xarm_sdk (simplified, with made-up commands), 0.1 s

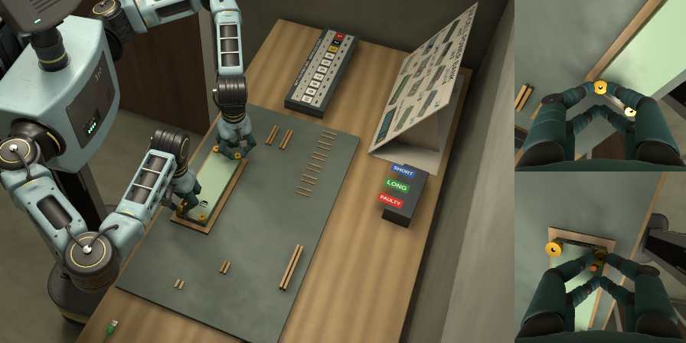R 344 -91 61, 0 0 -100, -100 -7 0, 12, tips 19 -13 130, 19 15 131, -19 4 128, -19 -6 128. L 428 102 60, 0 1 -100, -85 -52 -1, 12, tips 18 14 130, 19 -14 130, -19 -5 128, -19 5 128. Base. Camera 716 -782 1199, -15 58 -80, 97 25 0
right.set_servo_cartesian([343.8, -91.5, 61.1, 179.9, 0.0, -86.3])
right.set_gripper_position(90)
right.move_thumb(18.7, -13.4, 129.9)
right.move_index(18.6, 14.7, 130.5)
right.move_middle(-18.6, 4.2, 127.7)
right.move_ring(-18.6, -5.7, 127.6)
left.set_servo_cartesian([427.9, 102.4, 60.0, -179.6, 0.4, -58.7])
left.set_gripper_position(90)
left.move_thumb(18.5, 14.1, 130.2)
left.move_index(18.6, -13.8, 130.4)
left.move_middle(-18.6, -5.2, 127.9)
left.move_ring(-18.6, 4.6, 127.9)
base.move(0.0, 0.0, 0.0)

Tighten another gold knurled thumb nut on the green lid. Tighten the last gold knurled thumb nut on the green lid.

right.set_servo_cartesian([346.8, -91.1, 61.7, 179.9, 0.0, -95.0])
right.set_gripper_position(0)
right.move_thumb(18.7, 8.4, 118.4)
right.move_index(18.6, -19.7, 109.7)
right.move_middle(-18.6, -20.5, 110.3)
right.move_ring(-18.6, 19.1, 111.6)
left.set_servo_cartesian([428.2, 103.1, 60.5, -179.6, 0.3, -58.9])
left.set_gripper_position(0)
left.move_thumb(18.2, -9.1, 119.0)
left.move_index(18.6, 19.0, 109.7)
left.move_middle(-18.6, 20.7, 110.9)
left.move_ring(-18.6, -19.8, 110.0)
